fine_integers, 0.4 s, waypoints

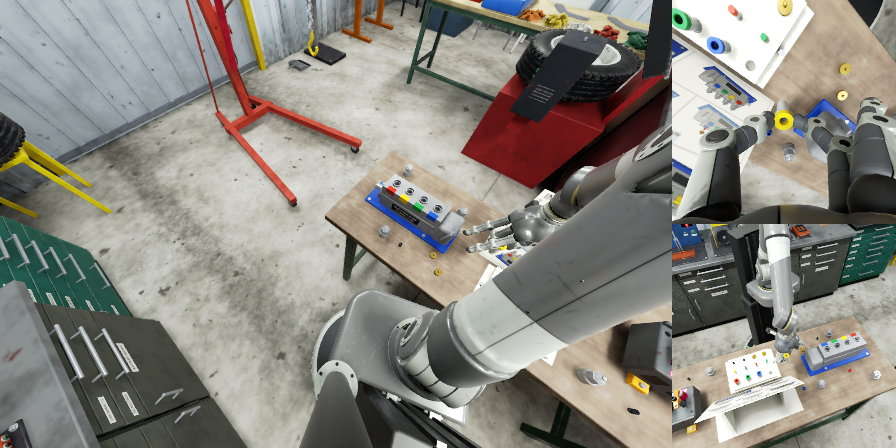R 458 -215 170, -1 2 -100, -24 97 2, 20, tips 0 -23 175, 30 106 172, 0 20 177, -30 106 172. Base. Camera 2 180 820, 46 17 -87, 35 -94 0
45835,-21496,17008,3750,-31160,-322,1960,0,-2290,17505,3034,10613,17154,0,1999,17709,-3034,10614,17153,0,0,0

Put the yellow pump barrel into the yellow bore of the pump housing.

51141,-9221,22716,6053,-30765,-384,518,0,-1238,17133,3034,10767,17082,0,439,17091,-3034,10768,17082,2,0,2
